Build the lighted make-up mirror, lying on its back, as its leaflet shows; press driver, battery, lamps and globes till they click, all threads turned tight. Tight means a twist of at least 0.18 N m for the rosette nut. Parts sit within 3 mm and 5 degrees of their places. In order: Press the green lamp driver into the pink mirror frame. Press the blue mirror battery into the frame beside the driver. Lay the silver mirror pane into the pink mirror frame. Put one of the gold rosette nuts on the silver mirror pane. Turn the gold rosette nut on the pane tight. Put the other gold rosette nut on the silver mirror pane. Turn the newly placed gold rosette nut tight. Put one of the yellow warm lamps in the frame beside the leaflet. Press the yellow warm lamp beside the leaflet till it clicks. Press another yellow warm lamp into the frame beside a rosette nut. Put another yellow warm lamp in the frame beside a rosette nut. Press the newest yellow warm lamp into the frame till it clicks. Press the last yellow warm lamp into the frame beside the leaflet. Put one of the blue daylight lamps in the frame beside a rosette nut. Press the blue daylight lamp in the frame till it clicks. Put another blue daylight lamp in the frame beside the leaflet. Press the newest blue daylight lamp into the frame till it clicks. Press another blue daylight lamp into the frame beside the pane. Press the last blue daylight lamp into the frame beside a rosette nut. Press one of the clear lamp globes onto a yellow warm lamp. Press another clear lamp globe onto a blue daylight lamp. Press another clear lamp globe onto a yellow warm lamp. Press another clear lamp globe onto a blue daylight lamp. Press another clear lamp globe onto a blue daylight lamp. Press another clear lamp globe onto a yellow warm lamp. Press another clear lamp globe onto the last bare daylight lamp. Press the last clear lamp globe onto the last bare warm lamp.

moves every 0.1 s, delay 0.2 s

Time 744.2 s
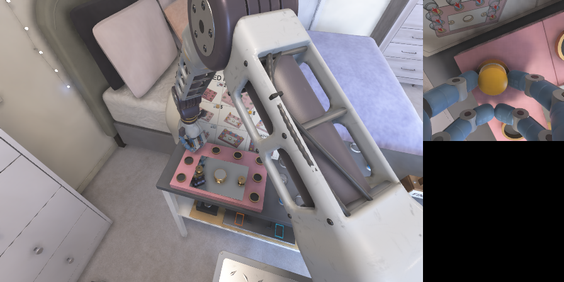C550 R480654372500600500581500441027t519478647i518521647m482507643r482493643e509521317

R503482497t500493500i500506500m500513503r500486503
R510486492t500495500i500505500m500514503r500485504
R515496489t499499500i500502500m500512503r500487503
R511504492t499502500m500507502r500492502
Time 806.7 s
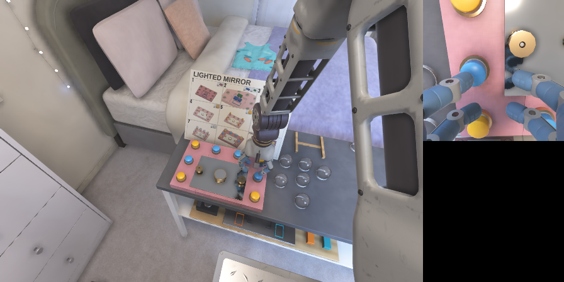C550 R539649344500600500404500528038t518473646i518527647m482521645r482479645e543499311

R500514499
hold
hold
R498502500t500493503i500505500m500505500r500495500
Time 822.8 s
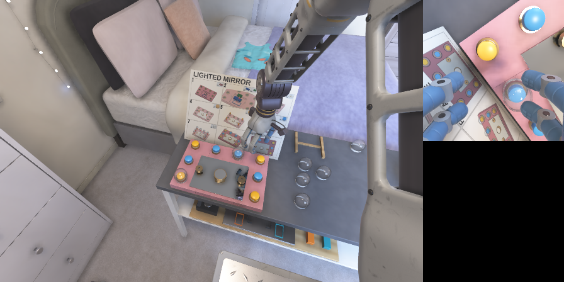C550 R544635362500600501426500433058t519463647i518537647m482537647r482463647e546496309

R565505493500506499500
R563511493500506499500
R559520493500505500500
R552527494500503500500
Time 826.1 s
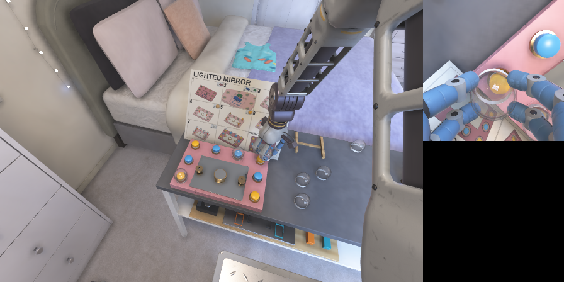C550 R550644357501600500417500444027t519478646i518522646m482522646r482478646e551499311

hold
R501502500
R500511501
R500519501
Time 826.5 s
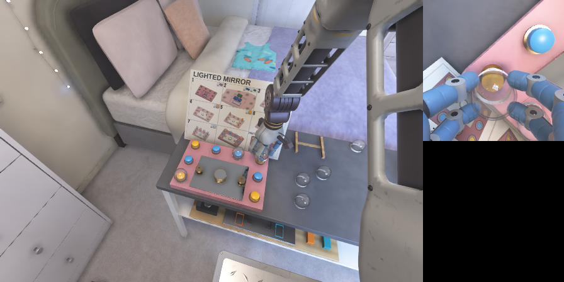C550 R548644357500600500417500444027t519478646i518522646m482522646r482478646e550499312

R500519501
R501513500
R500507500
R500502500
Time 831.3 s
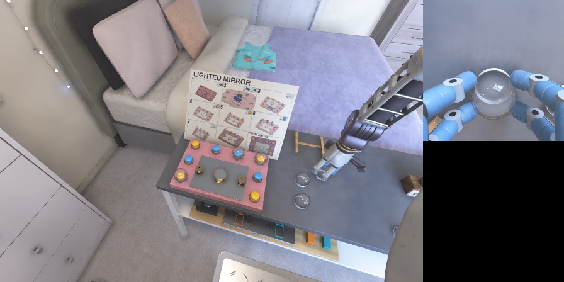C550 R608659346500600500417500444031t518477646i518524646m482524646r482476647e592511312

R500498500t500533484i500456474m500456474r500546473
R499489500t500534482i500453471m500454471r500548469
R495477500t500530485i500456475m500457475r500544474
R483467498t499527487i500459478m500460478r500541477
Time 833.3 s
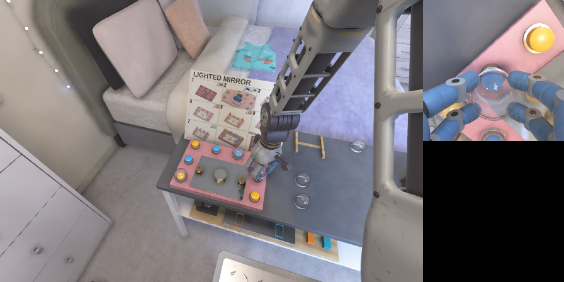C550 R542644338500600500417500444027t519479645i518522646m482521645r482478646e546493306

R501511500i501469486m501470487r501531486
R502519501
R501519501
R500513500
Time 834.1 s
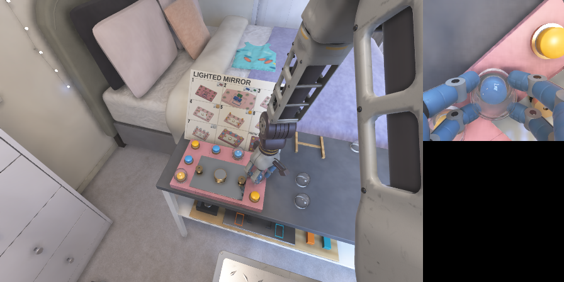C550 R543652338500600500417500444027t519479645i518522646m482522646r482478646e546499312

R500504499
R500508499
R500511499i501469486m501470487r501531486
R500514498t499520492i501469486m501470486r501531485
R500513498t499521492i500468486m500469486r500532485
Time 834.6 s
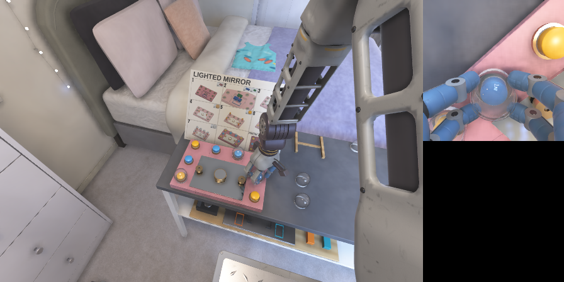C550 R543652338500600500417500444027t519479645i518522645m482521645r482478646e546500312

Rt499523490i500465484m500466484r500535483
R500513499t499525489i500463482m500464482r500537481
hold
R500512499t499519493i500471488m500471488r500529488
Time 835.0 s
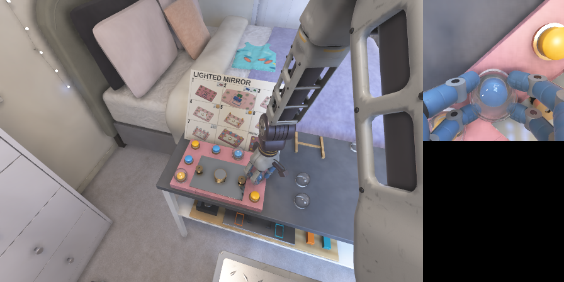C550 R543653338500600500417500444027t519479645i518522645m482521645r482478645e546500313

R500506499t500507498i500489497m500489497r500511497
R500500500t500499500i500500501m500500501r500500501
R500498500
R500498500t500499500i500500499m500500499r500500499
R500498500i500500499m500500499r500500499
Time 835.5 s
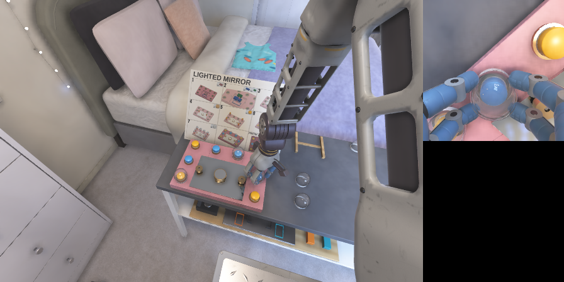C550 R543652338500600500417500444030t519478645i518524646m482523646r482477646e546499312

R500496500t500498499i500502499m500502499r500498499
R501487500t499493500i500507500m500507500r500493500
R504476500t499486501i500512501m500513501r500487501
R513467500500504500500t499489501m500511501r500489501
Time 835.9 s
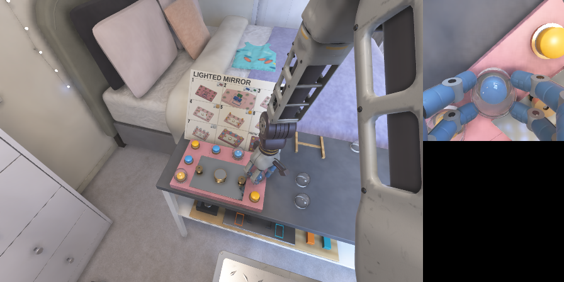C550 R543651338500600500417500444034t519476645i518526645m482525645r482475645e546499312

R525463500500508500500t500494501
R541470499500515500500r500498500
R552482499500522500500
R558496499500527500500
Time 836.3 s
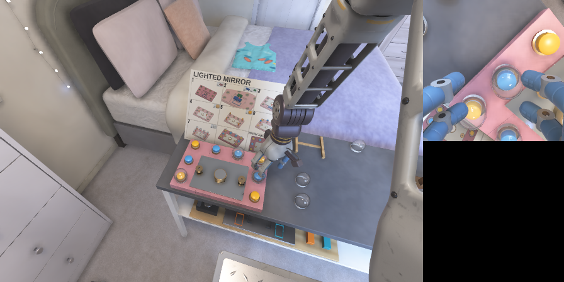C550 R551637338500600500413500451057t518464646i518536646m482536646r482463646e550489302

R558506499500527500500
R552520499499523499500
R544530499500517499500
R530531500500510499500
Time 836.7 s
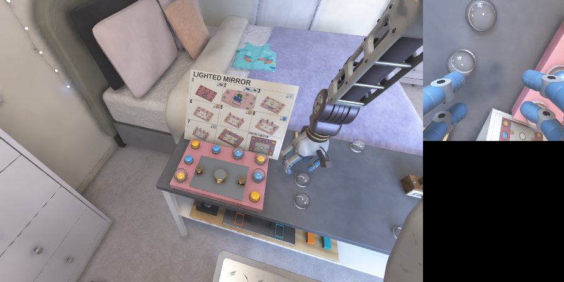C550 R575637338499600500401499488057t519464646i518537646m482537646r482463646e565488299

R517524499500505500500
R506514500
hold
R500500500500500499500
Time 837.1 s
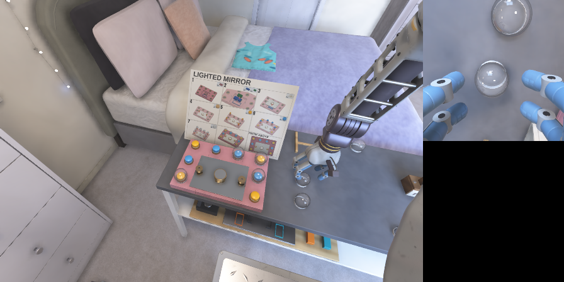C550 R586647338499600500400499501057t519464646i518537646m482537646r482463646e576497306

hold
hold
R499514502t500502500i500498500m500499500r500502500
R499526503t500505500i500495500m500495500r500505500
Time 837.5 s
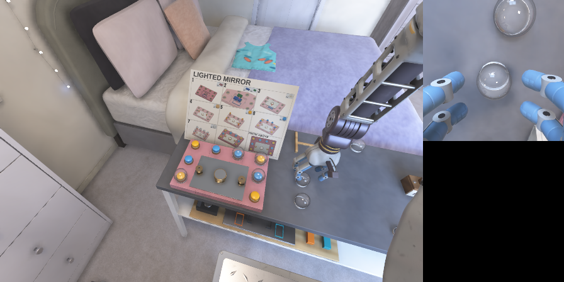C550 R586648338500600500400500502057t519464646i518537646m482537646r482463646e577498307

R499527502t500508500i500492500m500492500r500508500
R500518501t500510500i500489500m500489500r500511500
R500510500t500510500i500489500m500489500r500511500
R500503500t500510498i500486497m500486497r500514497
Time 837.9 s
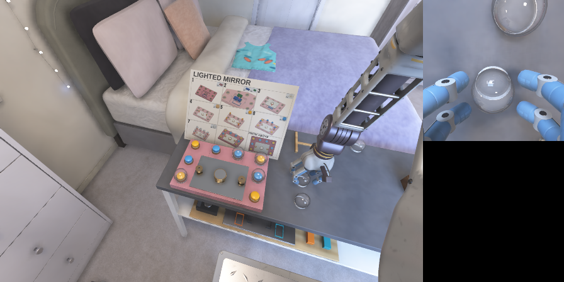C550 R586657338500600500400500501046t519470647i518531646m482531646r482469647e578504312

Rt500501500i500500501m500500501r500501500
Rt500507498i500490497m500491498r500510497
Rt500520493i500472489m500473490r500528489
R500498500t500530485i500457476m500458477r500542477
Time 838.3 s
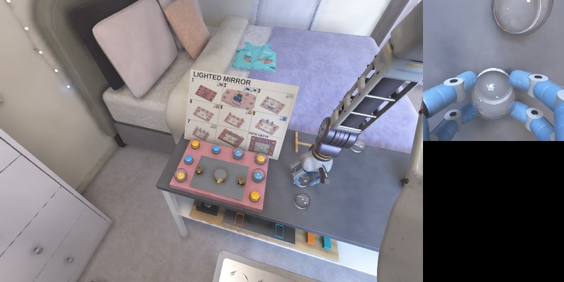C550 R586659339500600500400500501032t519477646i518525647m482524646r482476646e579506314

R499489500t500528487i500460479m500461479r500540479
R497477500t499522490i500466484m500467484r500534484
R490463502t499519492i500470487m500472487r500529487
R481454504t498516494i500473489m500475489r500526489
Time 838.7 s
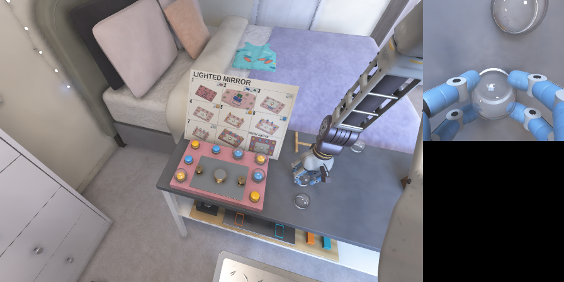C550 R586657338500600500400500501026t520480645i518522646m482521646r482479646e578505312

R466457506t499515494i500475490m500477490r500524490
R454467508t499514495i500476491m500478491r500523491
R446480510
R442489511i500477492m500479492r500522492
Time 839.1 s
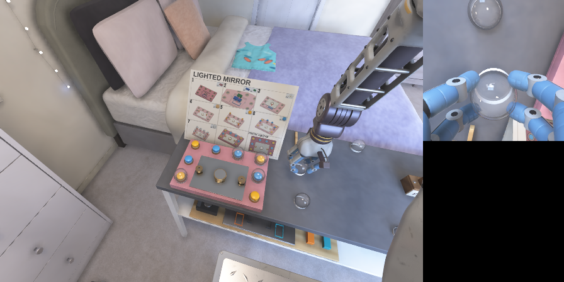C550 R575638340500600500400500502027t519479646i518522646m482522646r482478646e569491302

R440496512t499514495
R440499511i500478492m500480492
R440501510t499513495r500521492
R440500511i500479492m500481493
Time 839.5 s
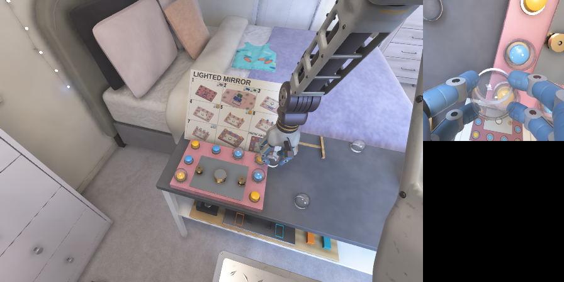C550 R550634344501600500400501502028t519479646i518523646m482522646r482478646e553488300

R441500511
R441500511
R440501510
R440501511
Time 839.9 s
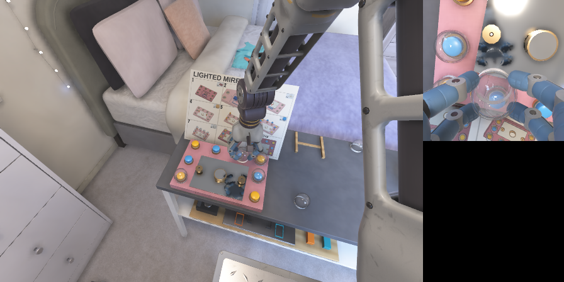C550 R527634348501600500400501502028t519479646i518523646m482522646r482478646e538490302

R441504511
R442507510
R444513509
R448518509
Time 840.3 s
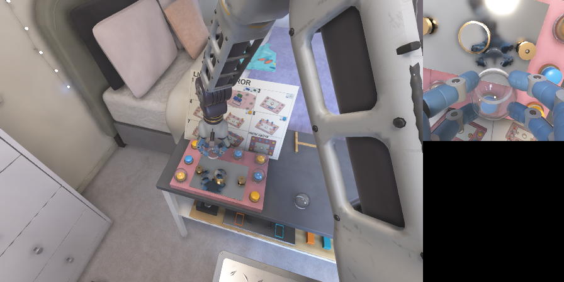C550 R501635353501600500400501502028t519479646i518523646m482522646r482478646e523496303

R461519507
R475517504m501480492r501521492
R489510502
hold
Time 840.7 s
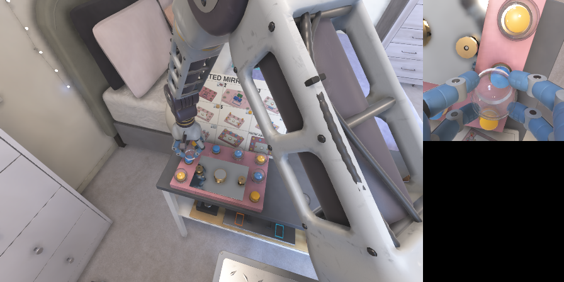C550 R479642356501600500400501501028t519479646i518523646m482522646r482478646e510505306

Ri501478491m501480492r501521492
R500500500
R500502500
R501511500t499514495i501478492m501479492r501522492
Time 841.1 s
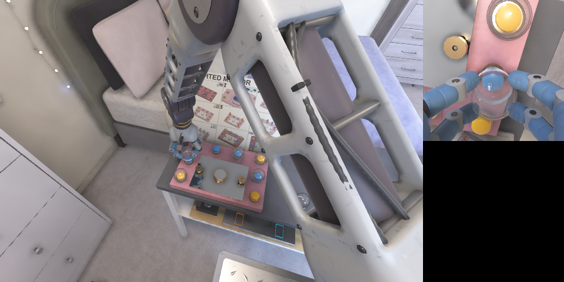C550 R477644356500600500400500502028t519479646i518522646m482522646r482478646e508508307

R501519500i501477492m501479492r501523492
R501519500i501477491m501479491r501523491
R500513500i501477491m501479492r501522492
R500506500i501478491m501479492r501522492
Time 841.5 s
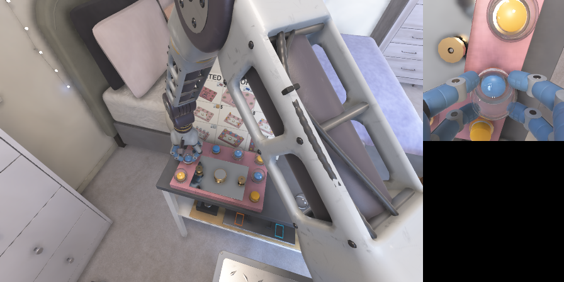C550 R477650356500600500400500501028t519479646i518522646m482522646r482478646e507511309

hold
R500500500i501478492m501480492r501522492
hold
R500501500
R500504500
R500508499
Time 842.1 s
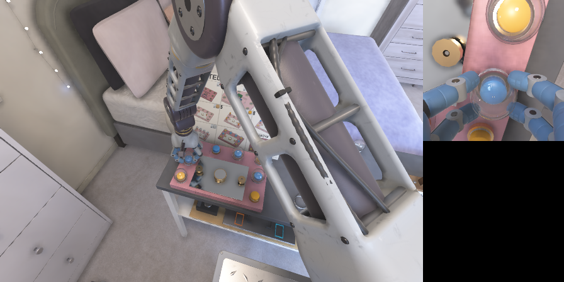C550 R477652356500600500400500501028t519479646i518522646m482522646r482478646e506513310

R501512499i501478492m501480493r501522492
R501516499t499515494i500477491m500479492r500523491
R501516499t499516494i500476491m500477491r500525491
Rt499518493i500473489m500474489r500527489
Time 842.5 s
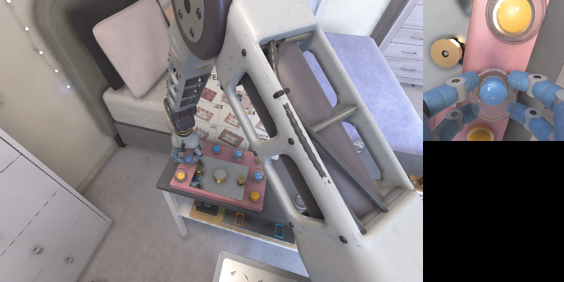C550 R477653357500600500400500501027t519479646i518522645m482521645r482478646e506514311

Rt499523491i500467485m500468486r500534485
Rt499524489i500465483m500466484r500536483
R501513499t499519493i500472489m500474489r500528489
R500508500t500506498i500490497m500491497r500510497
R500502500t500499500i500500501m500500501r500500501
R500500500m500501500r500499500
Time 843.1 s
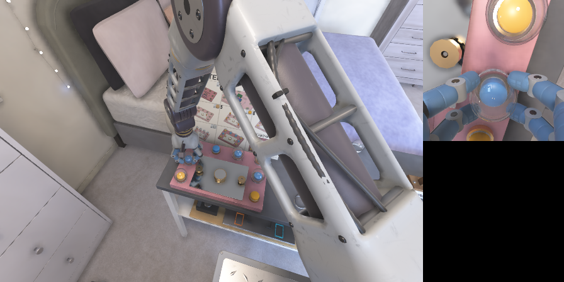C550 R477653357500600500400500501027t519479645i518522645m482521645r482478645e506514311

R500499500t499499500i500501500
Rr500500499
R500497500t500497500i500502499m500502500r500498500
R502486500t500492500i500507500m500508500r500493500
R505474498t499487501i500512501m500514501r500488501
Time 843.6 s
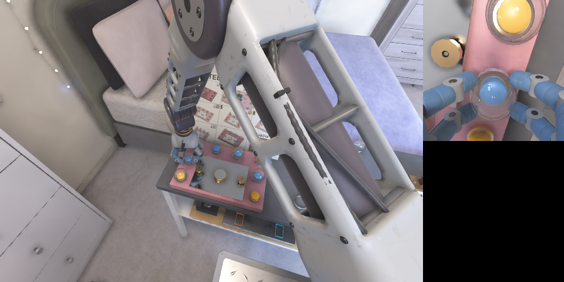C550 R477652356500600500400500501032t519477645i518524646m482523645r482476646e506513310

R518465493500503500500t499489501m500513501
R533463487500505500500t499494501m500507501
R547471482500508500500
R555483479500511500500
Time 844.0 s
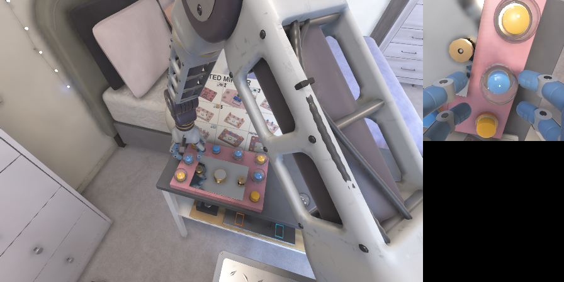C550 R481643355500600500400500503054t518465646i518535646m482535646r482466646e510505306

R560492477500513500500
R560497476499514500500
R560500476499515499500
R561500477500516499500
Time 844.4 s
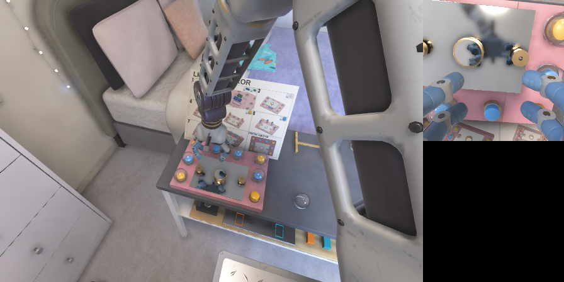C550 R503634347499600501402499518058t518463647i518537646m482537646r482463646e524492300

R561500477500516499500
R561501477499516500500
R560501476499516500500
R560502476500516499500
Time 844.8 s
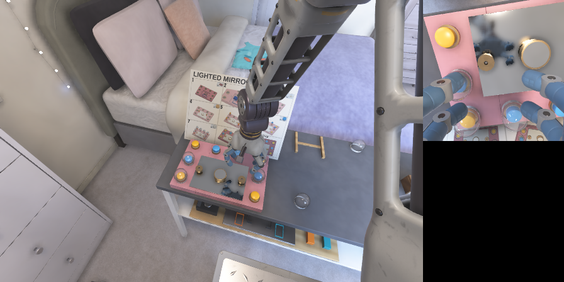C550 R530634337500600501409499541058t518463647i518537646m482537646r482463646e539486297

R560505477500515499500
R559511477500513499500
R556520478500511499500
R550527480500509499500
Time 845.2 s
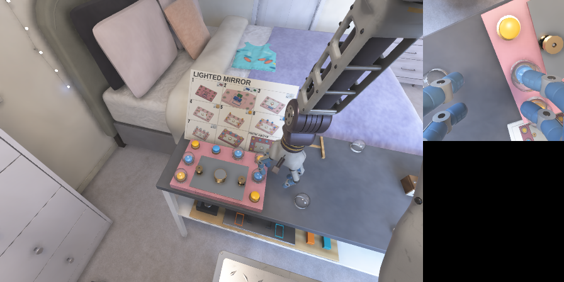C550 R556635327499600500421499561058t518463647i518537646m482537646r482463646e555484295

R537528486499506499500
R522524491
R510514496500501500500
hold
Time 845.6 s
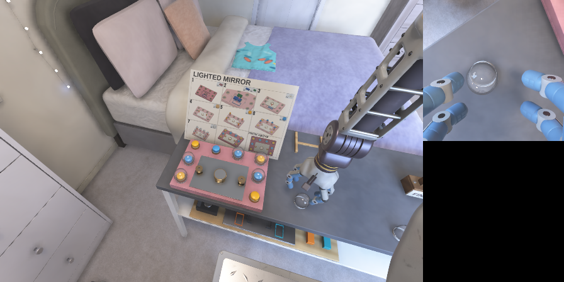C550 R576645319500600500430500571058t518463647i518537646m482537646r482463646e572490300

hold
R500500501
hold
hold
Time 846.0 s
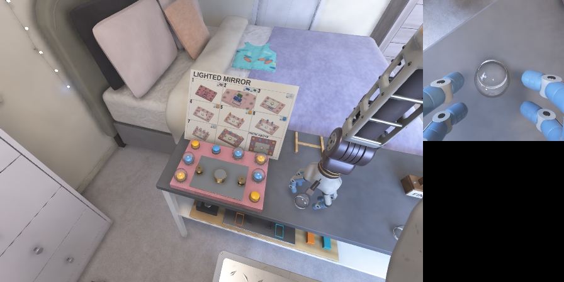C550 R579648318500600500431500572058t518463647i518537646m482537646r482463646e575493302

R501514499t500502500i500498500m500498500r500502500
R501527498t500505500i500495500m500495500r500505500
R501527499t500509500i500492500m500492500r500508500
R500518499t500510500i500489500m500489500r500511500
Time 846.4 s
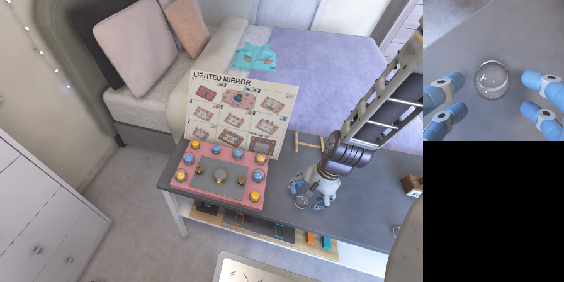C550 R579652318500600500430500572056t518464647i518536646m482536647r482464646e576495304

R500510500t500510500i500489500m500489500r500511500
Rt500510498i500486497m500486497r500514497
R500500500t500501500i500499500m500499500r500500501
Rt500507498i500491498m500490498r500509498
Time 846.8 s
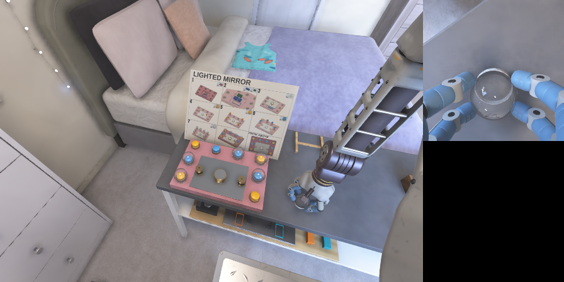C550 R579659317500600500430500572036t518474647i518526646m482526647r482474646e578503311

Rt500520493i500474490m500473490r500526490
R500498500t500531486i500460479m500459479r500541478
R499488500t500528487i500462481m500461480r500538480
R497476501t500523490i500468485m500467484r500532485
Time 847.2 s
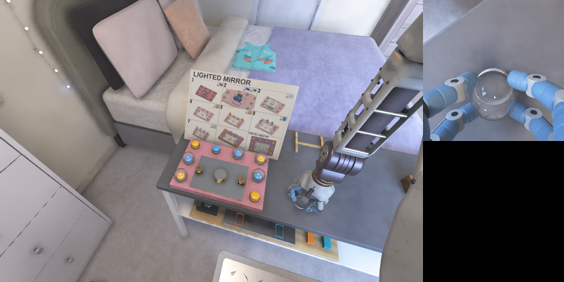C550 R579659317500600500430500572028t518478646i518522646m482523646r482478646e578503311

R491462505t499519492i500473488m500472488r500526488
R482454512t499516494i500477491m500476490r500523491
R469457519t499514495i500479492m500478492r500520492
R459467526t499513496i500481493m500480493r500519493
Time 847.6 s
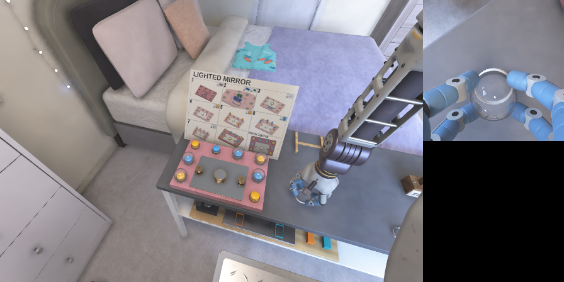C550 R577647319500600500430500572027t519479646i518522646m482522646r482479646e574494304

R452480530r500518493
R449490531t499513495i500482493m500481493
R448497532t499512496i500483494m500482494r500517494
R448499532
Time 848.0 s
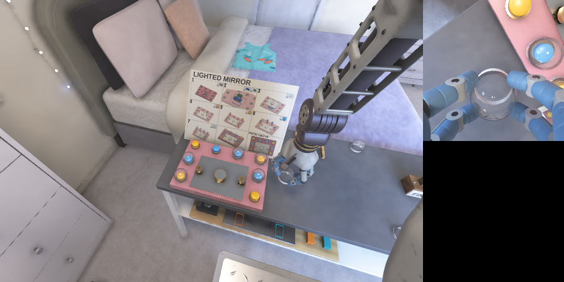C550 R559635330500600500430500572028t519478646i518522646m482522646r482478646e558484295

R447501533
R447501532m501482494r501517494
R448500532
R448500532
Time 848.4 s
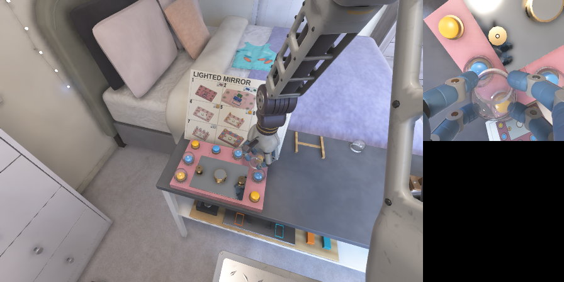C550 R536634344500600500430500572028t519478646i518522646m482522646r482478646e544488300

R448501532
R448501532i501484495m501483494r501517494
R448503532
R448507532
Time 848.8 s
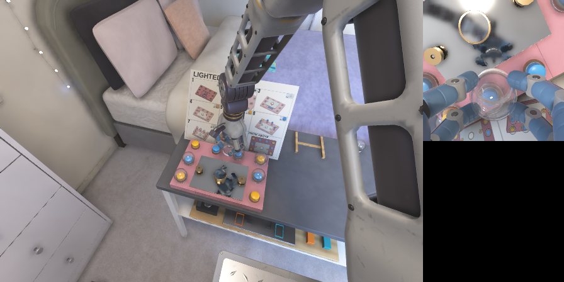C550 R513634357500600500430500572028t519478646i518522646m482522646r482478646e531494305

R451513531
R455518528
R466519521
R478517513i501484494m501483494r501516494
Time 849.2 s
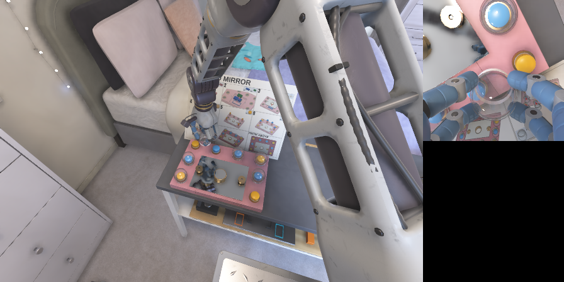C550 R493637369500600500430501572028t519478646i518522646m482523646r482478646e519506311

R490510506
R497504502
R500500500i501483494m501482494r501517494
Ri501483494m501482494r501517494
